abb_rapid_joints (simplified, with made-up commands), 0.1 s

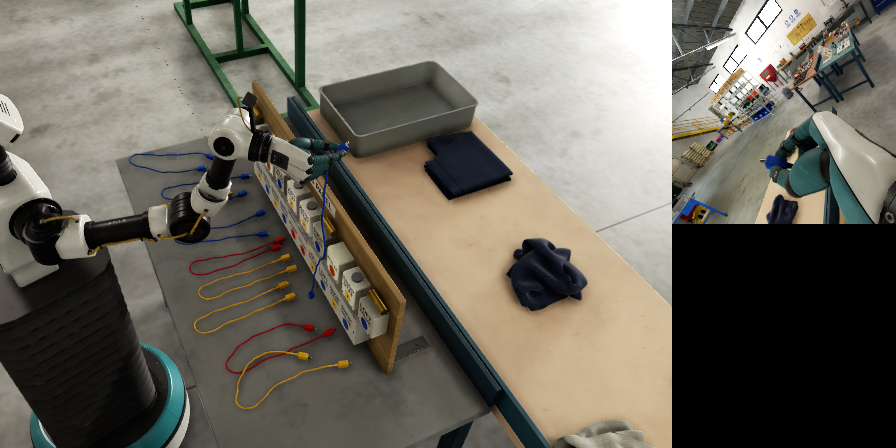R joints 92 32 68 -21 -78 91, 522 -627 695, 95 -27 -17, -27 -96 0, 3, tips 17 33 124, 19 57 126, 7 45 62, -10 43 56, -22 42 51. Torso joints 369. Base. Camera -146 -1343 1506, 47 50 -72, 75 -66 4
MoveAbsJ [92.4,32.0,68.5,-21.4,-78.1,91.0], v10, fine, tool0;
g_MoveTo 3.1;
Set_thumb [16.9,33.2,123.9];
Set_index [18.8,57.3,125.9];
Set_middle [6.6,45.2,62.3];
Set_ring [-9.8,42.8,55.6];
Set_little [-22.0,42.1,50.6];
Set_torso [369.4];
Set_base [0.0,0.0,0.0];

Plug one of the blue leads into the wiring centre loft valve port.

MoveAbsJ [92.4,32.4,68.2,-21.1,-77.9,91.0], v20, fine, tool0;
g_MoveTo 0.0;
Set_thumb [20.2,55.1,115.7];
Set_index [19.9,35.0,116.1];
Set_middle [6.6,45.2,62.2];
Set_ring [-9.9,42.2,55.9];
Set_little [-21.4,41.7,50.8];
Set_base [0.1,0.3,0.0];
